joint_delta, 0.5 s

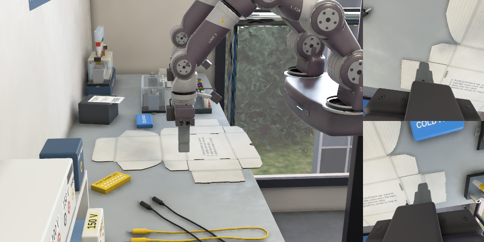R joints -1 31 15 94 -3 40 3, 477 -191 91, -1 -4 -100, 0 -100 4, 0. L joints -1 35 18 87 -3 40 3, 501 189 76, 0 3 -100, -1 -100 -3, 0. Torso joints 662. Base. Camera 613 1461 575, -8 -95 -32, -100 8 0

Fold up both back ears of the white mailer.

R506608508414477463515500 L497555519472481449520500
